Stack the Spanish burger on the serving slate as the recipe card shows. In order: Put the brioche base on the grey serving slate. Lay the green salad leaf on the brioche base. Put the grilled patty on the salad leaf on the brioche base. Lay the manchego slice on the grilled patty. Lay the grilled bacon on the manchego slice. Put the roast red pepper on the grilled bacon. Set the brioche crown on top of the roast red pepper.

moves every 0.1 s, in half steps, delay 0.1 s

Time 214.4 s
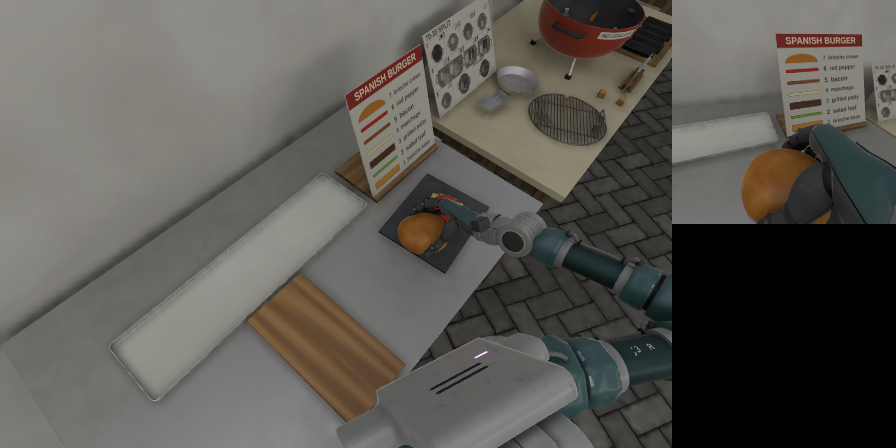C556 R558690378438578500484488598089t515492624i521593625m504596625r487591621l473591608e643630295

R534498548500540500500
R538500550500542500500
R539502552500540500500
R537508552500540500500
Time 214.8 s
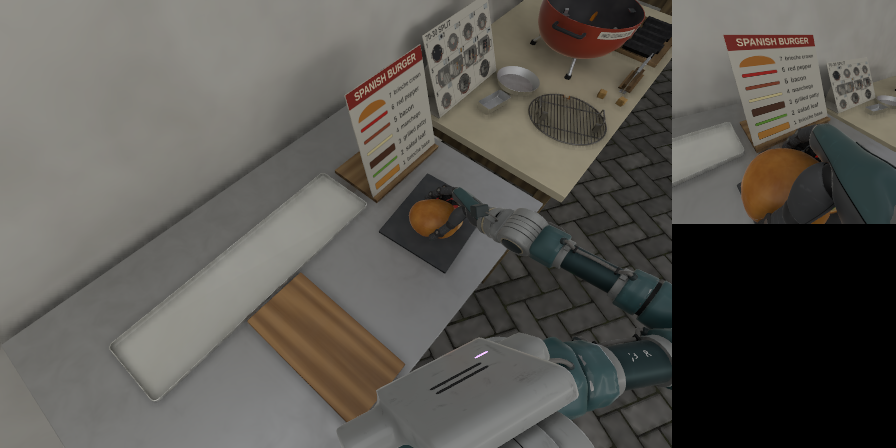C556 R566690389440578517511487599089t515492624i521593625m504596625r487591621l473591608e644644293

R535512551500538500500
R533520545501536498500
R531530542501532498500
R522536533500526500500
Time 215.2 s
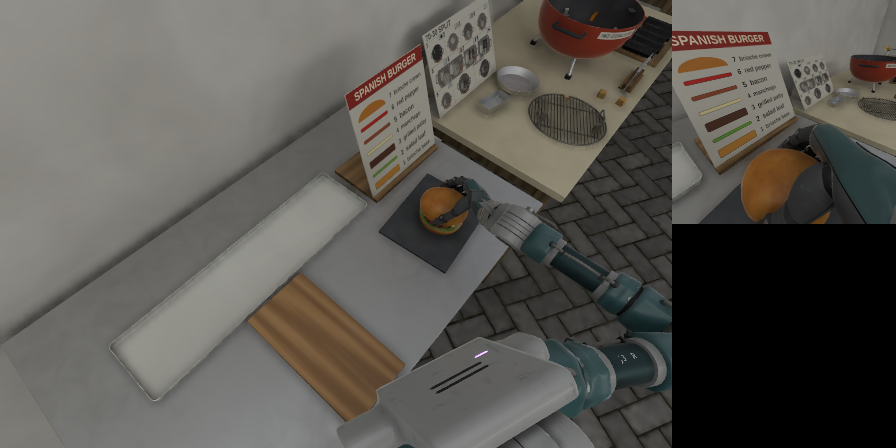C556 R574693400446578532537487592089t515492624i521593625m504596625r487591621l473591608e642653297

R515536523500518500500
R506522510501510498500
hold
hold
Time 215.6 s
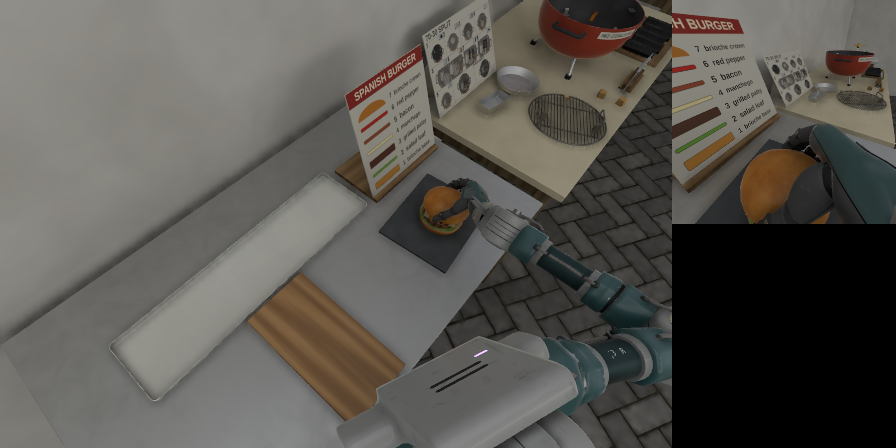C556 R577699404451578538547487587089t515492624i521593625m504596625r487591621l473591608e641657300

hold
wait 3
R497498501
hold
hold
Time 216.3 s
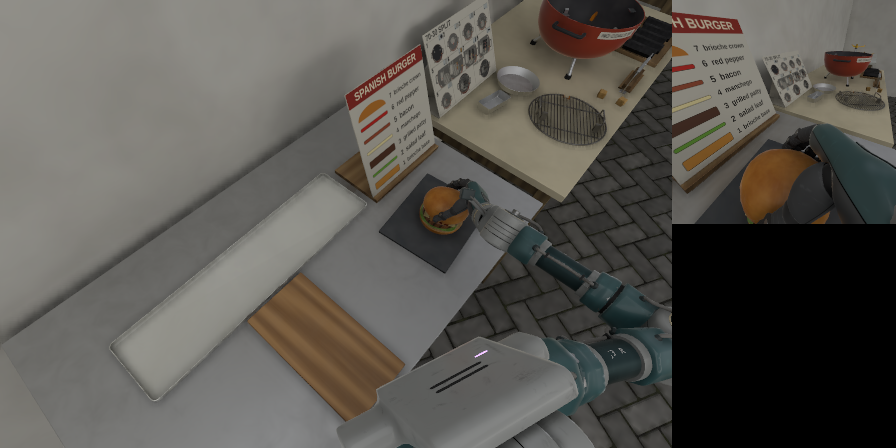C556 R577699404451578538547487587089t515492624i521593625m504596625r487591621l473591608e641657300

hold
R499502497t500502501i500501500m500501500r501500500e499508497
R499506497t499494498i500511497m500510497r500512498l500511496
Rt501485493i500522492m500520493r501521496l499522488
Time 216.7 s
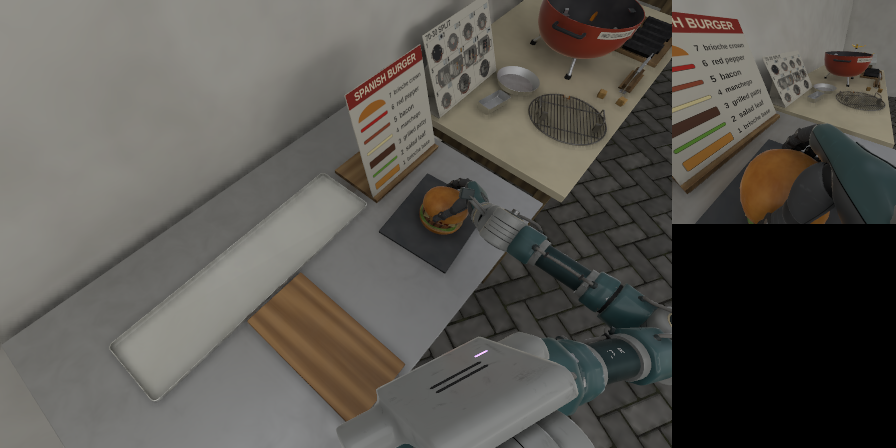C556 R577700404451578538547487587093t515490623i521596625m504599625r487594621l473593607e641658300

R498502499t503483491i500524490r500523493l499524485
Rt501486491m500516493r500517494
R498498499t498494495m500508496r500512494l500508493
Rt498498498i500503499l500503497
